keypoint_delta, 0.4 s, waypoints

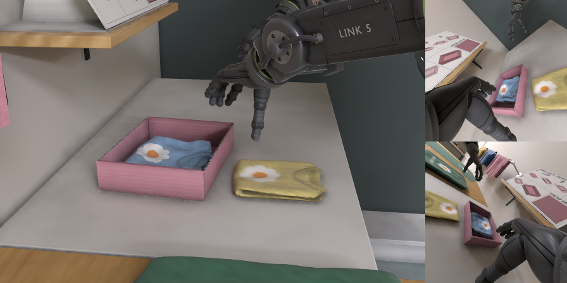R 116 246 1143, -26 96 -14, -73 -29 -62, 81, tips 13 -11 103, 18 89 104, 4 89 105, -11 90 102, -23 86 87. L 41 246 730, -18 96 22, 44 28 -85, 81, tips 12 10 103, 18 -88 105, 3 -90 105, -11 -90 102, -24 -88 86. Base. Camera 429, 0 37 93, 100 1 0

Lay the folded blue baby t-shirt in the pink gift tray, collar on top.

R515497521507501484501497494t500500500i500500500m500500500r500500500l500502499 L507498480509501515496495505t500500501i500499500m500500500r500500500l500500500 B500500500
